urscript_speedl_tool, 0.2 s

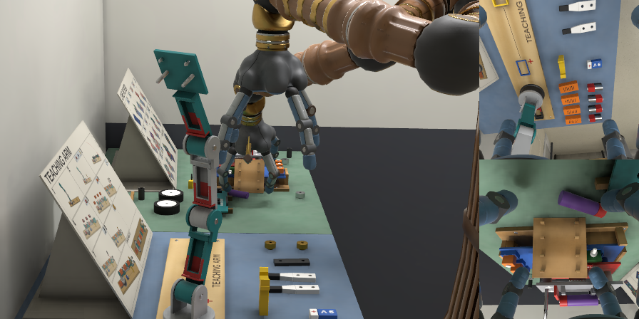R 39 590 2009, 2 90 44, -68 -31 67, 130, tips 0 -74 179, 75 0 179, 0 75 179, -75 0 179. L 62 365 1417, 0 100 0, 79 0 61, 195, tips 0 110 179, 110 0 179, 0 -110 179, -110 0 179. Base. Camera 652, 1 27 96, 100 -2 0

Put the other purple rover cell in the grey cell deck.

speedl(in_tool([0.000, 0.004, 0.011, 0.00, 0.00, 0.00]), a=5) # right
rq_move(85) # right
set_thumb([0.000, 0.000, 0.000]) # right
set_index([0.000, 0.000, 0.000]) # right
set_middle([0.000, 0.000, 0.000]) # right
set_ring([0.000, 0.000, 0.000]) # right
speedl(in_tool([0.000, 0.000, 0.000, 0.00, 0.00, 0.00]), a=5) # left
rq_move(0) # left
set_thumb([0.000, 0.000, 0.000]) # left
set_index([0.000, 0.000, 0.000]) # left
set_middle([0.000, 0.000, 0.000]) # left
set_ring([0.000, 0.000, 0.000]) # left
set_base([0.000, 0.000, 0.00])
